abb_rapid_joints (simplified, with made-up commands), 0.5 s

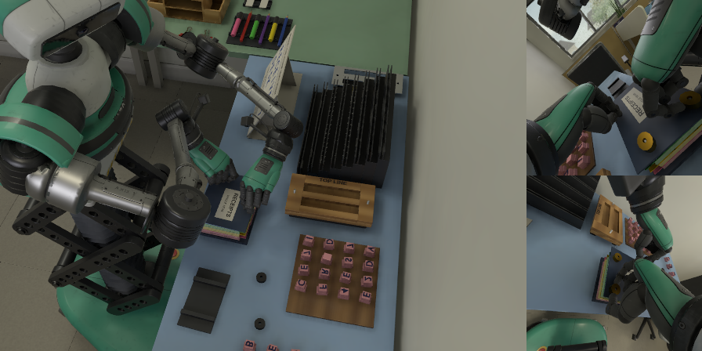R joints 76 6 -107 116 -142 107 -48, 301 67 63, -1 2 -100, 94 -33 -1, 9, tips 16 30 107, 18 63 107, 7 45 63, -10 42 56, -22 42 51. L joints 43 29 -52 90 100 -73 -74, 394 -16 77, -12 -33 -94, 33 88 -35, 0, tips 12 -50 119, 22 -48 125, 2 -50 124, -10 -42 59, -22 -41 53. Torso joints 277. Base. Camera 562 -761 1184, -11 60 -79, 98 18 0
T_ROB_R: MoveAbsJ [76.3,5.8,-106.7,115.9,-142.0,106.9,-48.1], v10, fine, tool0;
T_ROB_R: g_MoveTo 9.4;
T_ROB_R: Set_thumb [16.2,29.7,106.7];
T_ROB_R: Set_index [18.3,62.8,107.3];
T_ROB_R: Set_middle [6.6,45.3,62.5];
T_ROB_R: Set_ring [-9.7,41.8,56.2];
T_ROB_R: Set_little [-21.6,41.5,50.7];
T_ROB_L: MoveAbsJ [43.1,29.4,-51.9,90.0,100.4,-73.1,-73.7], v10, fine, tool0;
T_ROB_L: g_MoveTo 0.0;
T_ROB_L: Set_thumb [12.5,-49.9,118.8];
T_ROB_L: Set_index [21.6,-48.0,124.7];
T_ROB_L: Set_middle [1.6,-49.8,124.0];
T_ROB_L: Set_ring [-10.0,-42.2,58.8];
T_ROB_L: Set_little [-21.8,-40.8,53.3];
Set_torso [277.1];
Set_base [0.0,0.0,0.0];

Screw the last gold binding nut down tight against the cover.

T_ROB_R: MoveAbsJ [91.1,18.6,-118.0,126.4,-150.5,68.0,-83.3], v150, fine, tool0;
T_ROB_R: g_MoveTo 15.4;
T_ROB_R: Set_thumb [17.5,25.3,106.6];
T_ROB_R: Set_index [18.3,66.7,107.0];
T_ROB_R: Set_middle [6.6,45.4,62.4];
T_ROB_R: Set_ring [-10.0,42.3,56.0];
T_ROB_R: Set_little [-21.2,41.6,50.7];
T_ROB_L: MoveAbsJ [42.9,29.1,-52.2,89.1,100.1,-73.1,-74.4], v10, fine, tool0;
T_ROB_L: g_MoveTo 0.3;
T_ROB_L: Set_thumb [17.0,-65.2,113.1];
T_ROB_L: Set_index [20.2,-37.7,119.8];
T_ROB_L: Set_middle [4.9,-41.3,119.1];
T_ROB_L: Set_ring [-9.9,-43.8,55.5];
T_ROB_L: Set_little [-22.0,-42.5,50.2];
Set_base [0.2,0.2,0.0];
